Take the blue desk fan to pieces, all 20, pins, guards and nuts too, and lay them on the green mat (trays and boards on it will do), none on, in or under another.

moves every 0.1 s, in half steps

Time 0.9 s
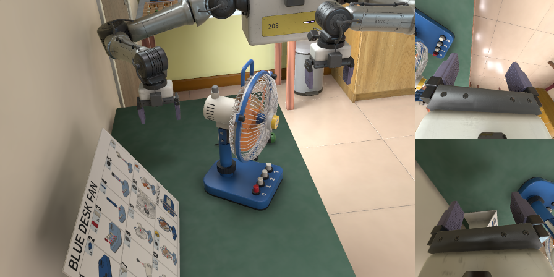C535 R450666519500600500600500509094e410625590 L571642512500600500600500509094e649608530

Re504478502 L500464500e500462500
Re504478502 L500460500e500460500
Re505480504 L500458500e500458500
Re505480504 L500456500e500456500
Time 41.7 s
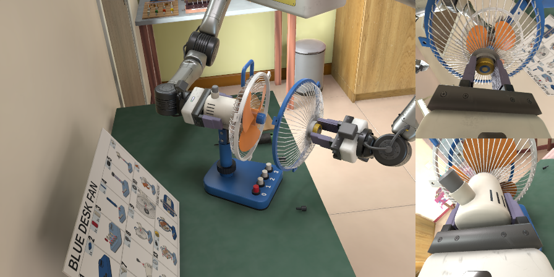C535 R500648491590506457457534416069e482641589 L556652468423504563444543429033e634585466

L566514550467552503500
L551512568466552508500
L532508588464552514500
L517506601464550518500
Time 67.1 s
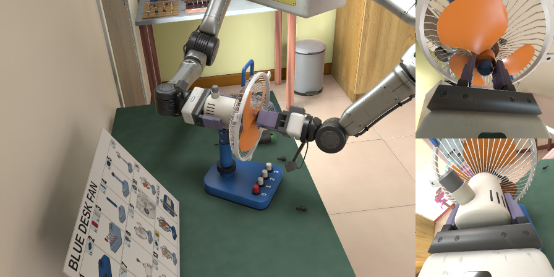C535 R500648491590506457457534416069e482641589 L521648480410493543472434431037e617590458

L500500500402492547500e500500500
L500500500401492548500
L498500501401492548500
L500500500401492548500
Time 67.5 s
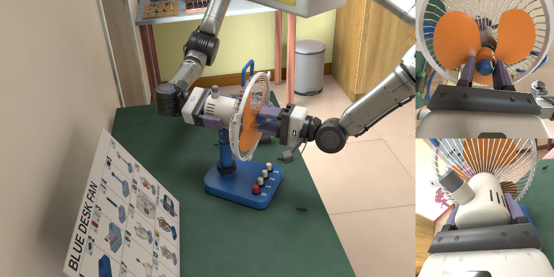C535 R500648491590506457457534416069e482641589 L521648480410493543509400501037e617590459

L500500500401492548500
L500500500400492546500
L500500500400492546500
L500500500401492548500
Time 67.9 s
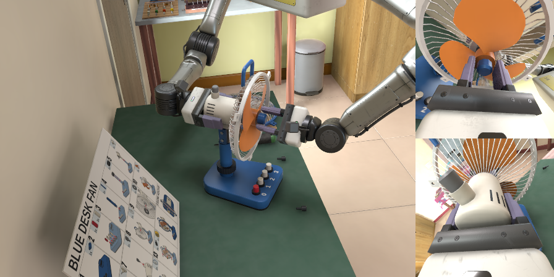C535 R500648491590506457457534416069e482641589 L521648480410493543534427559037e618591459

L500500500401492548500
L501500502401492548500
L501500502401492548500
L500500500401492548500
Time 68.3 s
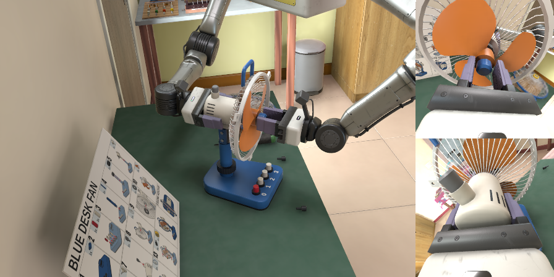C535 R500648491590506457457534416069e482641589 L521648480410493543543497590037e619592460

L499500498401492548500
L500500500401492548500
L500500500401492548500e500500500
L500502500401492548500
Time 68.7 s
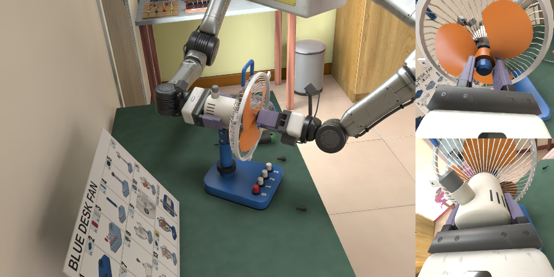C535 R500648491590506457457534416069e482641589 L521648480410492543523576561037e620593461

L499500498401492548500
L501502502400492546500
L500500500400492546500
L500500500401492548500
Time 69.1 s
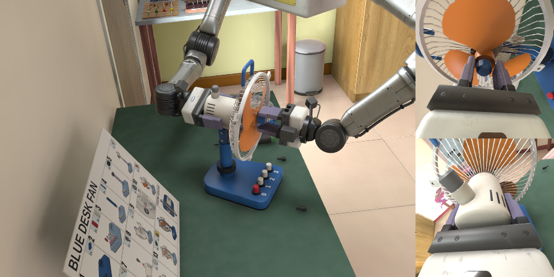C535 R500648491590506457457534416069e482641589 L521648480410493543494600504037e621594461

L500500500401492548463
L500500500406492545500
L500498500419494540500
L500500500451496523500
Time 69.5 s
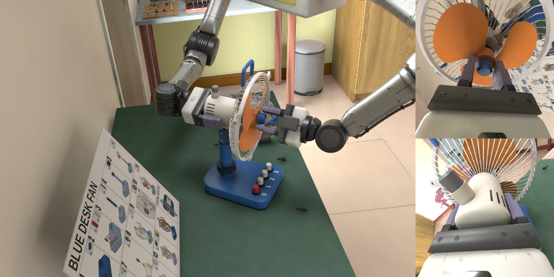C535 R500648491590506457457534416069e482641589 L521648480410493544464571439034e622595462

L500500500482498508500
hold
hold
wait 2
L500500500540502482500
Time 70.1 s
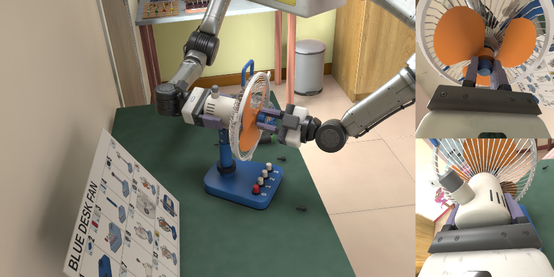C535 R500648491590506457457534416069e482641589 L521648480410493544464568436027e622595462

L500500500581506460500
L500500500603508450500
L500500500605508449500
L500500500605508449500e492490493
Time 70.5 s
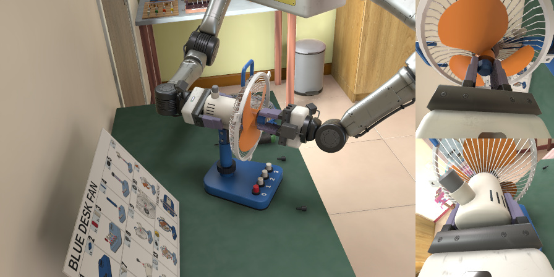C535 R500648491590506457457534416069e482641589 L521648480410493543489599495027e621594461

L500500500605508449500
L500500500605508449500
L500502500607508450500
L500502500607508450500
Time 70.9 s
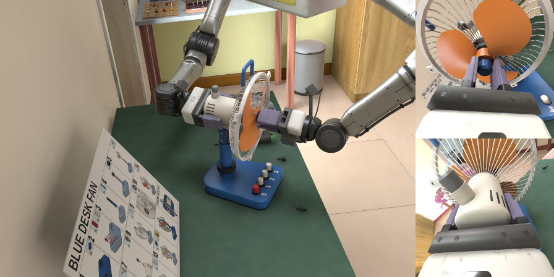C535 R500648491590506457457534416069e482641589 L521648480410492543524573564027e620593461

L500502500606510448500
L500502500606510448500
L500502500605508449500
L500502500605508449500
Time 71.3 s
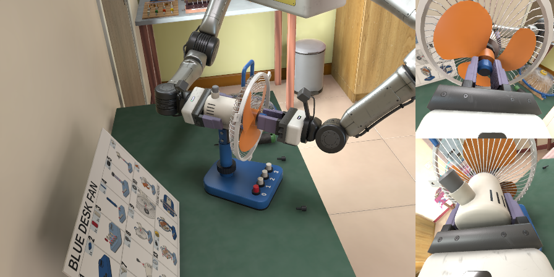C535 R500648491590507457457534416069e482641589 L521648480410492543543498590027e619592460

L500502500606510448500
L500502500606510448500
L501502502606508448500
L501502502606508448500e490492494
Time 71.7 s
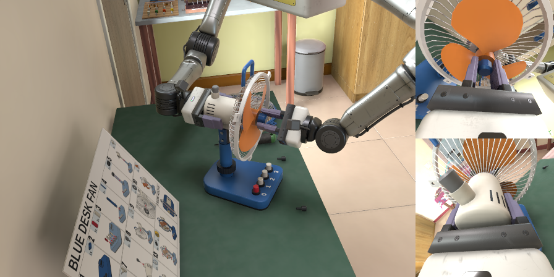C535 R500648491590506457457534416069e482641589 L521648480410493543532424556027e619591460

L501502502607510450500
L502502499606510451500
L504500500606510451500
L508500498606510451500
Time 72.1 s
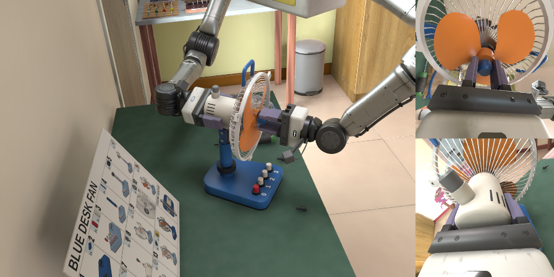C535 R500648491590507457457534416069e482641589 L521648480410493543500401484027e617590459

L510500497605508449500
L511500496599508452500
L510500494587508459500
L510500494554504474500
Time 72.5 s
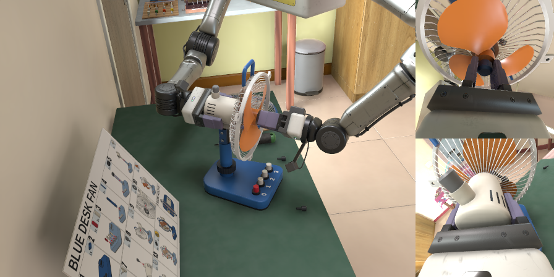C535 R500648491590507457457534416069e483641589 L521648480410493543469440426027e616589458

L510500494522502490500
hold
hold
L505500497498500501510
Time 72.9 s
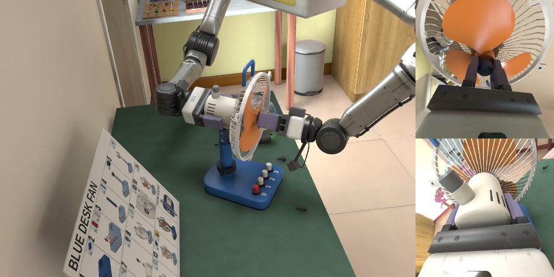C535 R500648491590507457457534416069e483641589 L521648480410493543466449421027e616589458

L500498500490500503500
L500498500458496519500
L500498500421494539500
L500500500399492549500
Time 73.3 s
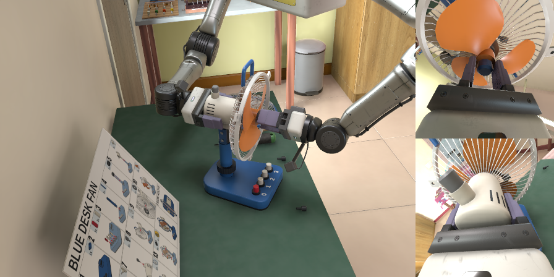C535 R500648491590506457457534416069e482641589 L521648480410493543476426438035e617590458

L500500500393492550500
L500500500393490550500
L500498500394492552500
L500500500394492552500e500500500
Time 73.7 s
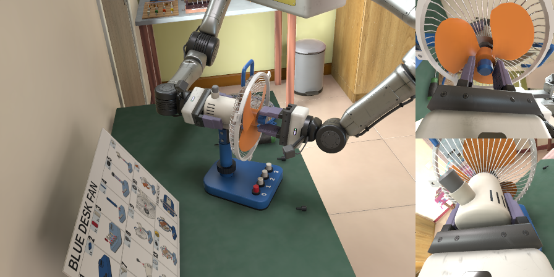C535 R500648491590506457457534416069e482641589 L521648480410493543516403518037e618591459

L500500500394492552500
L500500500394492552500
L500500500393492550500
L500500500394490549500
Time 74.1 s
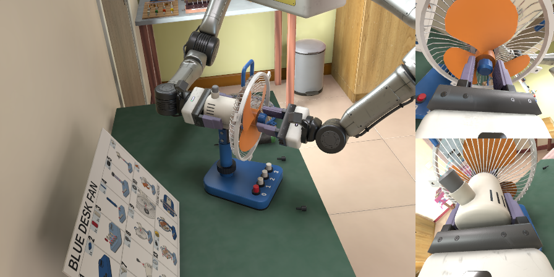C535 R500648491590506457457534416069e482641589 L521648480410493543541453578037e618591460

L500500500394490552500
L500500500394492552500
L500500500394492549463
L500500500401492548500
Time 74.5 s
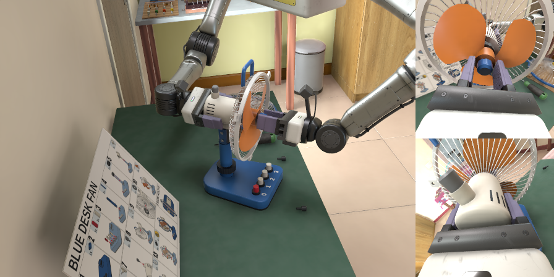C535 R500648491590506457457534416069e482641589 L521648480410493543540525588037e620592460

L500500500413492541500
L500502500446496526500
L500500500
hold
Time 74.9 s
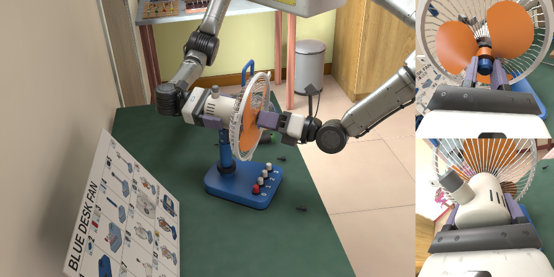C535 R500648491590506457457534416069e482641589 L521648480410492543528565570027e620593461

L501500502500500500500
hold
hold
L500500500541504479500
L500500500581508460500
